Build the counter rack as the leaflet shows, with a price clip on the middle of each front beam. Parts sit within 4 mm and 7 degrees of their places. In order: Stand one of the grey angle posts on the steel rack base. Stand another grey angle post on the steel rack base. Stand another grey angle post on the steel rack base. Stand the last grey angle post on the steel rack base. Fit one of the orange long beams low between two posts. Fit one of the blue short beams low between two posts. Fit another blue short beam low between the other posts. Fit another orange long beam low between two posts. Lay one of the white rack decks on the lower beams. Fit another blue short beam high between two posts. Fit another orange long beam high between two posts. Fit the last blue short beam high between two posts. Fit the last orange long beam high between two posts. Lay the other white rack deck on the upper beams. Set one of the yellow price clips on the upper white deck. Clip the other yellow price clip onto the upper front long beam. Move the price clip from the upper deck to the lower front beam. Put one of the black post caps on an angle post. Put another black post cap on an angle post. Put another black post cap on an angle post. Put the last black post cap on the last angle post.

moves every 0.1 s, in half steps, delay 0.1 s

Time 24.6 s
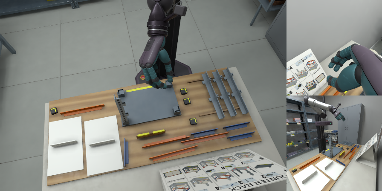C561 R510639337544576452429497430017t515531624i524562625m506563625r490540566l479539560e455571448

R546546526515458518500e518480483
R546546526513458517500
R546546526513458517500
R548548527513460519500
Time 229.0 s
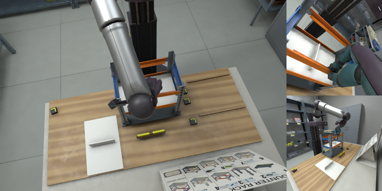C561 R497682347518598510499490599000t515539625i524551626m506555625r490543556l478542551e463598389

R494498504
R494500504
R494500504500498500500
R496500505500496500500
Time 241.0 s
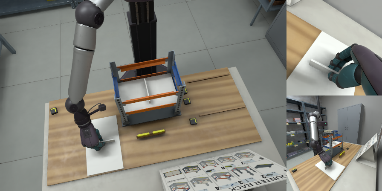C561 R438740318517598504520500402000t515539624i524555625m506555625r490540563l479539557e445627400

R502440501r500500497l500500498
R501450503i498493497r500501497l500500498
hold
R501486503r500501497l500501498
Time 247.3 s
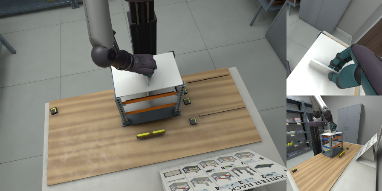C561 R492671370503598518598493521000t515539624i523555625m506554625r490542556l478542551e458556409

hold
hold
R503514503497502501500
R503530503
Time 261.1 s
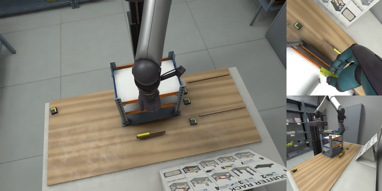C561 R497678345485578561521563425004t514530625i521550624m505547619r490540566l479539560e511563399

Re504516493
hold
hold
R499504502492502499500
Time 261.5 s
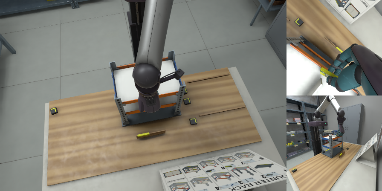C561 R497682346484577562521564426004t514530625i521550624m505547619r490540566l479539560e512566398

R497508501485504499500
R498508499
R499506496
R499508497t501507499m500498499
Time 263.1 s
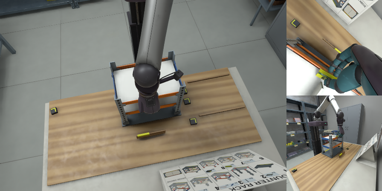C561 R497686346485580558520560423013t518522626i521551623m505548620r490540566l479539560e512566397

Rt497495500i499497499
Rt496495500i499498499
Rt497496500
Rt498496500
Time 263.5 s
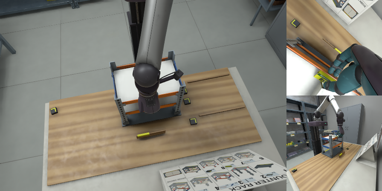C561 R497686346485580558520560423018t516516626i520548622m505548620r490540566l479539560e512566398

hold
Rt499498499
hold
hold
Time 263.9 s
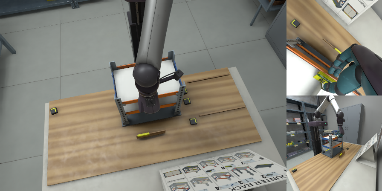C561 R497686346485580558520560423020t515513626i520548622m505548620r490540566l479539560e512566398

R500488494t500496500
R501476485t500496500
R502458475
R501450473498502499500t500499500
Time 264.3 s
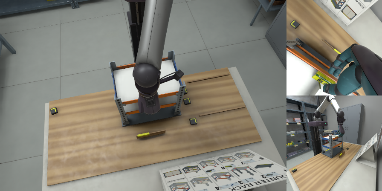C561 R497683343485580558520560423023t514510625i520548622m505548620r490540566l479539560e512566398

R493458464492502497500
R482474458485504495500t500501500
R473488455481504494500
R471496454479504495500
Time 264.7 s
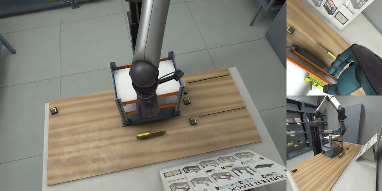C561 R496677337487583554520555419023t514510625i520548622m505548620r490540566l479539560e510564398

R473512461480504496500
R479528468484502497500
R484546478489502496500
R490556486492500497500
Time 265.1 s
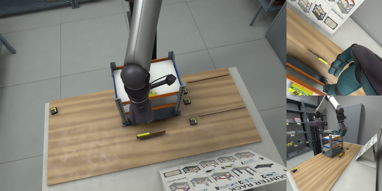C561 R491680330490589545519546413023t515510625i520548622m505548620r490540566l479539560e505565397

R491560490494502500500
R494562494494502500500e497544478
R494568494e495550477
R494578494494500498500e489556475
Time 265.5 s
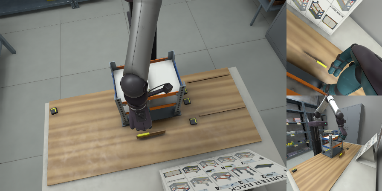C561 R490691327491590542519543412023t515510625i520548622m505548620r490540566l479539560e503572393

R492594491494500498500
R491608490492500497500
R491620489492502497500
R489620488492502499500
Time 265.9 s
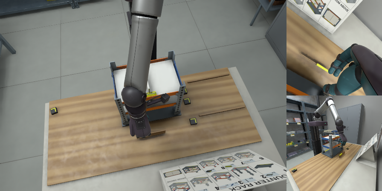C561 R489708325492592539519540410023t515510625i520548622m505549620r490540566l479539560e500583388

R492610491
R492592493494502500500
R497558497
R498526499496500499500
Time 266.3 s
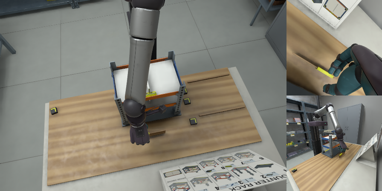C561 R488728323493593536518537409023t515510625i520548622m505549620r490540566l479539560e496602384

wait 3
Rt500503500i500502501m500502502
hold
hold
Rm500502502
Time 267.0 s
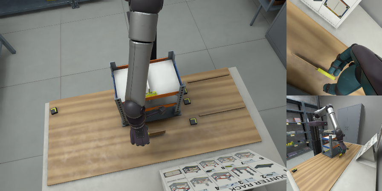C561 R488729323493593535519536409022t515513625i520549622m505551623r490540566l479539560e495603384

Rt500501500
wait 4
R500516500
R500532500
R499540502
R499536502
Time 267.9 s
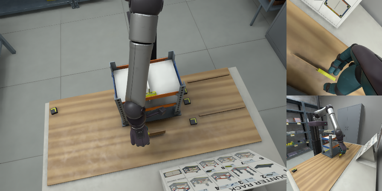C561 R488731323493593536519536409022t515514625i520549622m505552624r490540566l479539560e495605384

R499532502
R499528502
R499520502
hold
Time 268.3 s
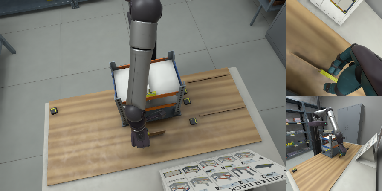C561 R488737323493593536519536409022t515514625i520549622m505552624r490540566l479539560e495611384

hold
hold
Rt500508500i500498499m500496498
Rt498506500
Rt498506500i500498499
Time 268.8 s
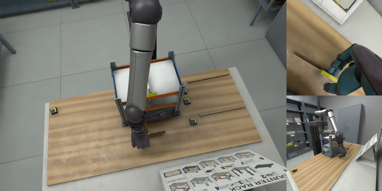C561 R488739323493593536519536409020t515515625i520549622m505551623r490540566l479539560e494613384

Rt499505500i500498499m500498499
Rt500505500m500499499
Rt501505500
Rt501505499
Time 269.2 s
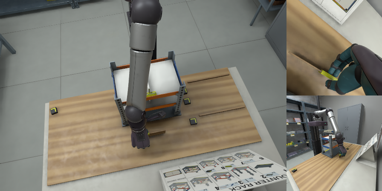C561 R488739323493593536519536409009t513523625i520546621m505547621r490540566l479539560e494613384

Rt501506499m500499499
hold
Rt500504500
Rt499503500
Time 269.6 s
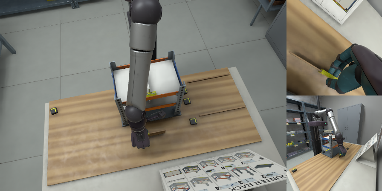C561 R488739323493593536519536409006t514525625i520546621m505547620r490540566l479539560e494613384

Ri500501500
Rm500499499
R499496502
R497484501t500504500i500499499
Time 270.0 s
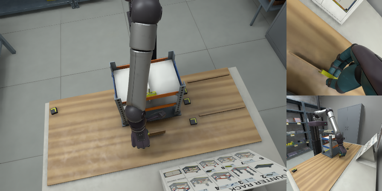C561 R488739323493593536519536409007t513525625i520547621m505546620r490540566l479539560e494612384

R497468501i500498499
R498448499t501505500i500498499
R499440502t501507499i500498499
R501454503t502508498i500497498
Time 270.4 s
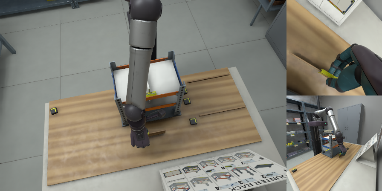C561 R487734322493593535519536409005t513526626i520546620m504547620r490540566l479539560e494608384

R501476504t502509498
hold
Rm500498498
hold
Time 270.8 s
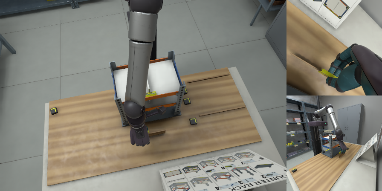C561 R488729323493593535519536409004t514528625i521547620m504547620r490540566l479539560e495603384

R499492504500502500500
R493460508502510501500e518468504
R487422515504518501500e527434509
R480388521504524501500
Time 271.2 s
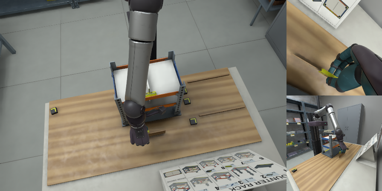C561 R487727323493593536517537409004t514528625i521547620m504547619r490540566l479539560e496601385

R478374527506528500500
R476366528506530500500
R474364527506530500500
R476362528506530500500
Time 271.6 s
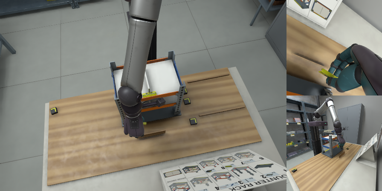C561 R484707327499592539503539408004t514528625i521547620m504547619r490540566l479539560e500583388

R475364530506530500500
R475364530508530501500e533420547
R475364530508530501500e532426549
R475364530508532501500e530432550
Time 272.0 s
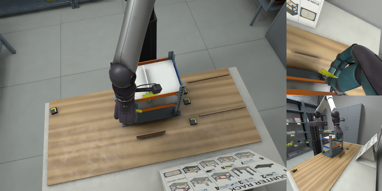C561 R480683332506591541486542410004t514528625i521547620m504547619r490540566l479539560e504565396

R472370533508534501500e521438549
R466402537509540499500e516456539
R463438540509544499500
R462472544509546497500
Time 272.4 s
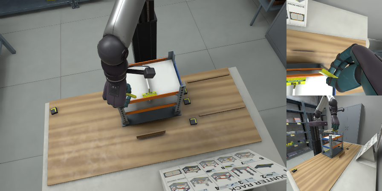C561 R476661337515589542468545417004t514528625i521547620m504547619r490540566l479539560e508554405

R462490544509546497500
R461500546508548496500
R461504546508548496500
R461516546508548496500
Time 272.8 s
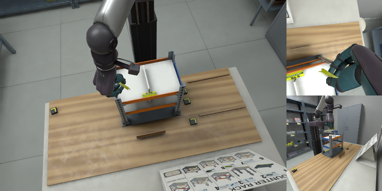C561 R470658345531586540445550434004t514528625i521547620m504547619r490540566l479539560e509552407

R461530546506546494500
R461544546506546494500
R461550546504546493500
R461554548506548494500
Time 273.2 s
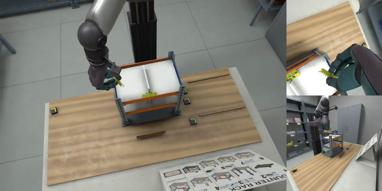C561 R464662352543584533432554451004t514528625i521547620m504547619r490540566l479539560e507553405

R463554549504548493500
R465554547504546493500
R469554542504540495500e479530474
R479558531503530497500e484536473
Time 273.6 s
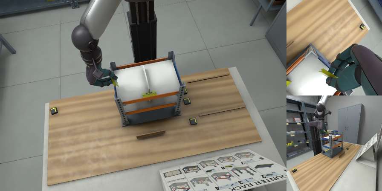C561 R458672359555581522423559474004t514528625i521547620m504547619r490540566l479539560e503557402

R487560519503518499500e486538472
R497544509e489528482
R498522506e495514490
Re499506497
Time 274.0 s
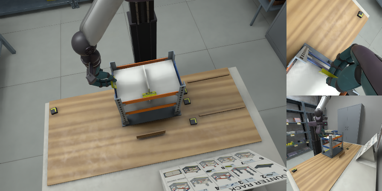C561 R456681363559580516422560486004t514528625i521547620m504547619r490540566l479539560e500563397

hold
hold
R502500501495498509500
R502504501493498515500
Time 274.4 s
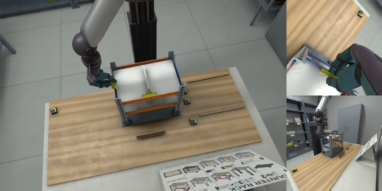C561 R456682363558580515421560486004t514528625i521547620m504547619r490540566l479539560e500563397

R499506502493498515500
R496508501
R495508503
R499510502
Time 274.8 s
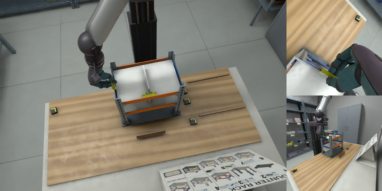C561 R455683363552584513417554483004t514528625i521547620m504547619r490540566l479539560e503563398

R503510503501500498500
R503510503501500496500
R501506503
hold
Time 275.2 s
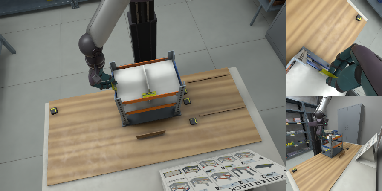C561 R456685363553584513418555483004t514528625i521547620m504547619r490540566l479539560e502564397

hold
hold
Rt502495500i500498500m500502501
Rt504493501m500503502
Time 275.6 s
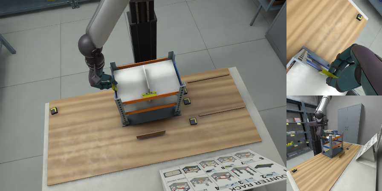C561 R456686363554583514418555484004t514528625i521546620m504547619r490540566l479539560e502564397

Rt504492501
Rt503493500i499500500m500501500
Rt499495500i500502501m500499499
Rt497496500i500503502
